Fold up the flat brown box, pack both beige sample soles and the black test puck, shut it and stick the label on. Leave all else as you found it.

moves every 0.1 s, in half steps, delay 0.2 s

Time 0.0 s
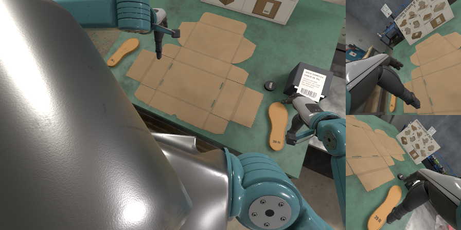C570 R579647296500600500511500599096t515488623i521606624m504606625e581614202 L480620356500600500489500401096t515512623i521394624m504394625e404580335

hold
R500494500e494510504 L500494500e504520500
R500480500e487518509 L500480498e512548495
R500468500e485516513 L500468498e521558490
R500468500e487508513 L500468500e527558484
R500480500e489512511 L500482502e532562480
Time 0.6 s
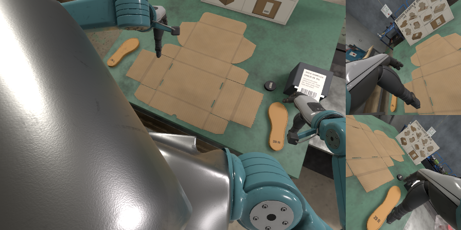C570 R579643296500600500511500599096t515488623i521606624m504606625e579617203 L480616356500600500489500401096t515512623i521394624m504394625e406587334

Re491514509 Le525554484
hold
R500500500
hold
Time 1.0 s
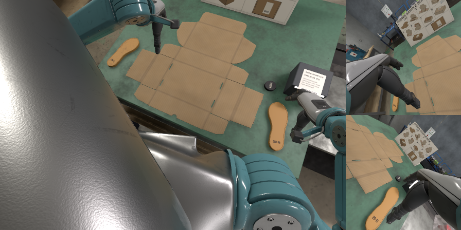C570 R579641296500600500511500599096t515488623i521606624m504606625e577619205 L480614356500600500489500401096t515512623i521394624m504394625e411597331

hold
B499502496
B494507483
B489513466
B484519451
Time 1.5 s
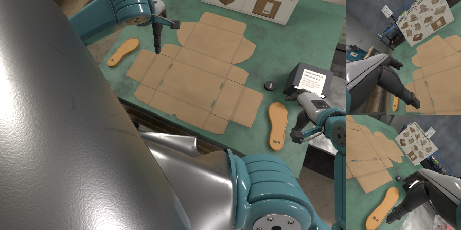C570 R579641295500600500512500599096t515488623i521606624m504606625e575619202 L481613356500600500488500401096t515512623i521394624m504394625e412597332

B481524441
B479527435
B479527436
B481524442
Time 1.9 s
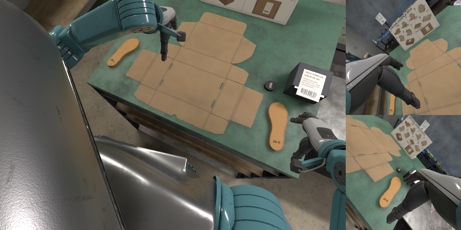C570 R576641271500600500527500596096t515488623i521606624m504606625e556619178 L489613346500600500473500404096t515512623i521394624m504394625e418597333

B485519453
R502502502 B490513467
B495506484
hold
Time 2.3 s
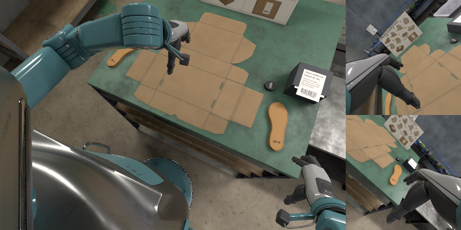C570 R569640246500600500543500590096t515488623i521606624m504606625e536619160 L495613335500600500457500410096t515512623i521394624m504394625e422597334

hold
hold
hold
hold
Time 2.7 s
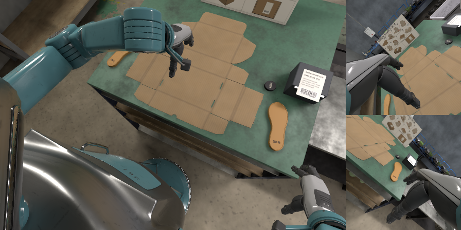C570 R568641244500600500544500590096t515488623i521606624m504606625e536619159 L496613334500600500456500410096t515512623i521394624m504394625e423597334

hold
hold
R497508544498498500500t500504501i500496501m500496500 L480522525t500496501i500504501m500504500e463490517
R491516588498498502500t500510501i500490501m500490500 L462544547498502502500t500490501i500510501m500510500e428482528
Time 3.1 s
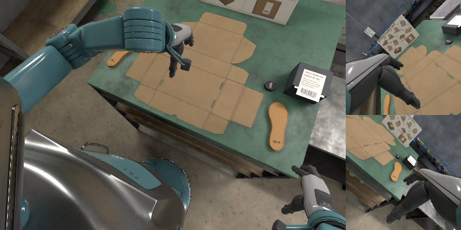C570 R568641244500600500544500590096t515488623i521606624m504606625e536619159 L496613334500600500456500410096t515512623i521394624m504394625e423597334

R489520610496498502500t500511501i500488501m500488500 L453554563494502502500t500489501i500512501m500512500e418496524
R488520607498498502500t500513500i500488500m500488500 L453552561494502502500t500487500i500512500m500512500e427514512
R488518599498498502500t500512500i500489500m500488500 L456550555496502502500t500497500i500501500m500501500
R491518594498498502500t500512500i500489500m500488500e567480590 L458546551498502502500t500499500i500499500m500501500
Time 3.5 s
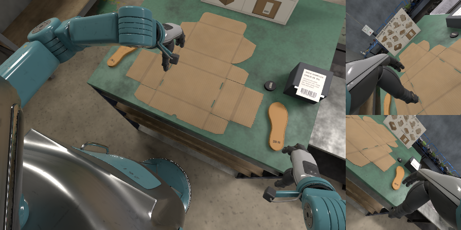C570 R566645264499600497543503590078t515500624i521593626m504594625e555614173 L487623345499600497455497411078t515500624i521407626m504406625e408596338

R495518592498498502500t500507500i500496500m500497500e541510595 L458546553498502500500t500496500i500504500m500505500
R493518594t500501500m500499500 L458548553496502500500i500504500m500505500
R490518600500498502500t500501500i500499500m500499500 L456548553496502502500i500504500m500505500e452524492
R488518605498496502500t501513499i500490499m500494499 L455550557496502502500t500492500i500504500m500503500
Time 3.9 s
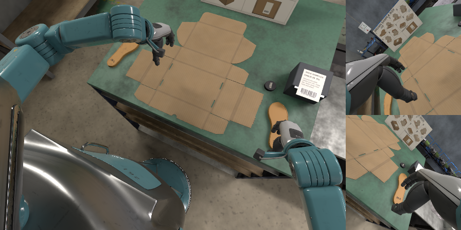C570 R565649283498600494542506591060t515510624i521584626m504586625e565614193 L478633356498600495453495412070t515495624i521411626m504410625e396600338

R488518607498496502500t500501500i500498500m500498500 L453554559496502502500t500481499i500512500m500507499
R488520607498496502500t500505500i500497500m500497500 L453552559t500498500i500501500m500501500
R488520605498498502500t499495500i500504500m500500501 L453552557498502502500t500506500m500499500
R488520605498498502500i500502500 L453552559496502502500
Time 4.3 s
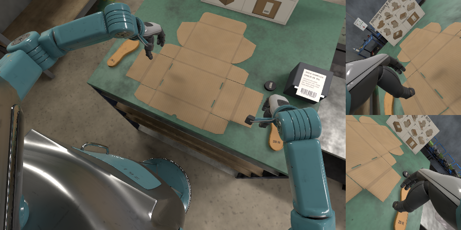C570 R562653305496600492539509592051t515515624i521580625m504582625e562624217 L468644368496600492452491413051t515483624i521419626m504416625e387604336

R490520606498498502500 L453554559496502502500
R490520606498498502500 L453552559498502502500
R492516582500498500500 L463540543498502500500
R495508540 L480520523t500501500
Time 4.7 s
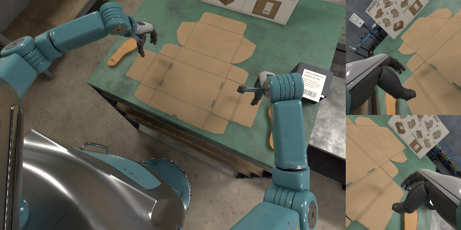C570 R560657327494599489538513592055t515512624i521582625m504582626e555624240 L459656380494599489451488414065t515493624i521413626m504413625e382606335

hold
R502500498
hold
R504514504 L506514506
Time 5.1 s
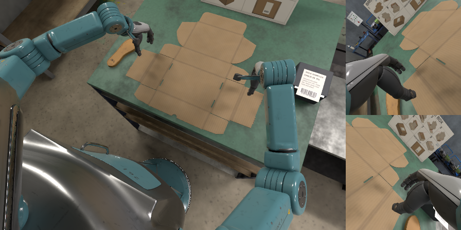C570 R560658332495599489537512592055t515512624i521582625m504582626e554623244 L456658383495599489450488414066t515494624i521413626m504413625e381607334

R509538509 L513536513500502500500
R511552509500502500500 L517552515
R508552507 L511552511
R504544502 L504544504
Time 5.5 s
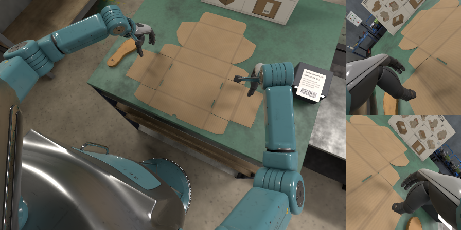C570 R561664334495599489538512592055t515512624i521582625m504582626e552624245 L458664385495599489450488415066t515494624i521413626m504413625e385609334

R502538500 L500536500
R500526500 L500524500
L502512500
hold
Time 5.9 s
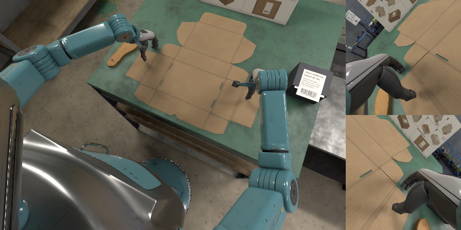C570 R562672334495599489538512592055t515512624i521582625m504582626e550626245 L459672386495599489450488415066t515494624i521413626m504413625e387612333

Li500499500
hold
R500502500 L498504496
R500506500 L495508492e492496501
R500508500 L495510490e492498501
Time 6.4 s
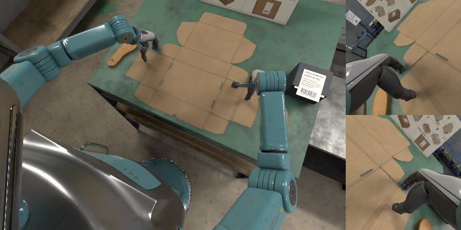C570 R562672334495599489538512592055t515512624i521582625m504582626e550627245 L459672386495599489450488414066t515494624i521413626m504413625e387613333

Rm500501500
hold
Rm500501500 Li501503500m500500501
hold
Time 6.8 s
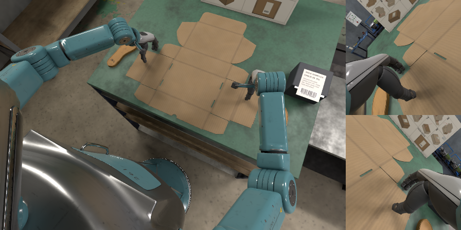C570 R562673334495599490538511592054t515512624i521581625m504581625e550627244 L458673385496599490450489414067t515494624i521410625m504412625e385612333

R495506490 L493508487i501503500
R486504471m500502500 L484506471i500502500
R478502452m500501500 L474504452i499500500
R473502440 L469504439
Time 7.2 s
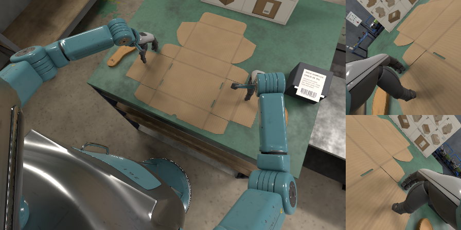C570 R560673332495599490538511592055t515512624i521583625m504582625e551628242 L457672382496599491449490414067t515494624i522413625m504411625e383612332

R469502435 L467506435m500502500
R467502433m500499500 L465506433
R467502435i500498500 L467506435m500502500
R471502440 L467506437m500502500
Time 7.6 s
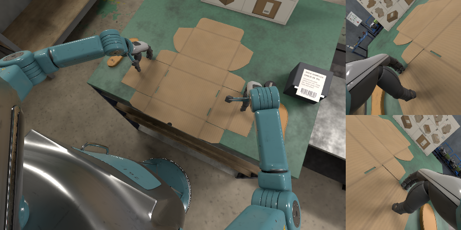C570 R554673319495599490538511592056t515512624i521583625m504583625e552632229 L451672370496599490449490414067t515494624i521413625m504412626e372613329

R472502444 L470506442m500502500
R474502448 L472506446
R474502450 L474504448i501500500m500502500e469492490
R476502450e507496458 L474504448
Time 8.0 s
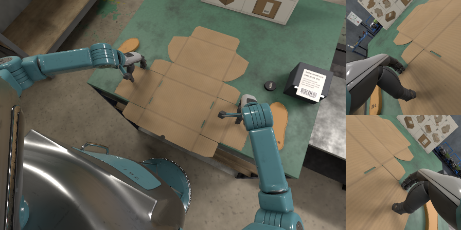C570 R548673307495599490538511592055t515512624i521582625m504582625e553633218 L445672358496599490449490414066t515494624i521413625m504412625e363613325

R481502462i500499500e506494468 L479504460
R489502481 L488504479m500502500
R498502496
hold
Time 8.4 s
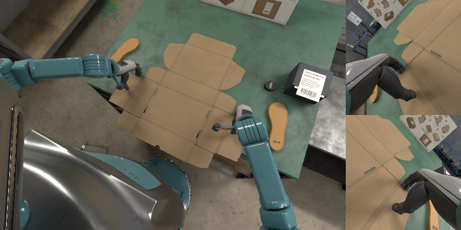C570 R544673300495599490538511592055t515512624i521582625m504582625e554633212 L441672350495599490450489414066t515494624i521413625m504413625e358612323

hold
Re512490503
Re530470504 Li500499501
Re542456507
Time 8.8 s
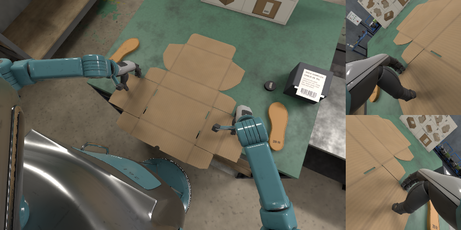C570 R544673300495599490538512592055t515512624i521581625m504582625e555632212 L441672350495599490449489414066t515494624i521413625m504413625e358612323

Re541452509
R500502500e537452511
Re533452511
Re531454512
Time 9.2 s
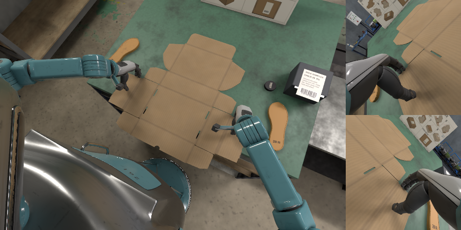C570 R544673300495599490538512592054t515512624i521581625m504582625e563622213 L441672350495599490449489414066t515494624i521413626m504413625e358612323

Ri500501500e527456514 Li500499499
R500498500t500498500i500503500m500502500e525458514 L500502498
R502472502500502502500t500497500i500504500m500503500e521462510 L502474504496500500500
R503440508504502504500i500504500 L503442510492496497500m500501500
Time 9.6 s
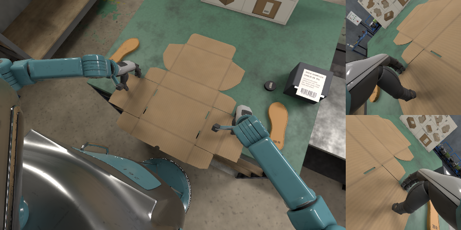C570 R544673300495599489538512592055t515512624i521582625m504582625e569613216 L441672350495599490450489414066t515494624i521413625m504413625e359612323

R501444508507504509500i500501500 L503442516487490491500m500499500
R498472502511506513500 L501468514477484484500i500501500
R492492501515508515500 L501484516473480480500
R488496503517508515500 L499488518474480478500
